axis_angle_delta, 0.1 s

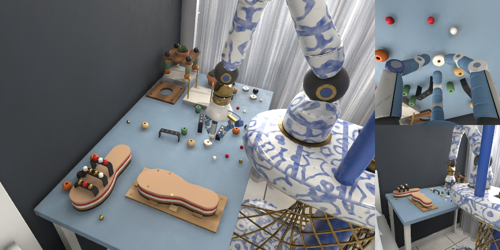R 330 44 845, 1 1 -100, 83 56 1, 29, tips 0 -23 147, 19 11 146, -20 11 146. Base. Camera 145 742 1490, 29 -70 -65, -90 -43 6

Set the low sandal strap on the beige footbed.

position: -0.2 -3.9 -0.5; rotation: -0.30 0.15 -0.94 1.8; gripper: 2.9; thumb: 0.0 0.0 0.0; index: 0.0 0.0 0.0; middle: 0.0 0.0 0.0
base: 0.0 0.0 0.0
